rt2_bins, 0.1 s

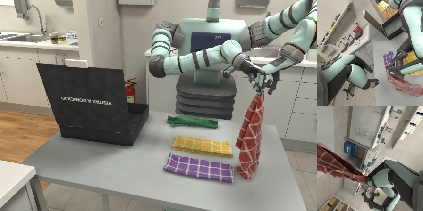R 498 174 301, 90 3 -44, -3 100 0, 0, tips 12 35 105, 14 47 106, 6 37 54. L 550 181 313, 0 0 -100, -42 91 0, 12, tips 13 -22 104, 13 -57 105, 6 -37 62. Base. Camera 1310 -8 598, -89 -18 -43, -20 98 1

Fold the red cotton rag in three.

0 128 128 128 128 128 128 255 128 128 128 128 128 128 128 128 128 129 130 131 128 128 128 217 128 128 128 128 128 128 128 128 128 128 128 128
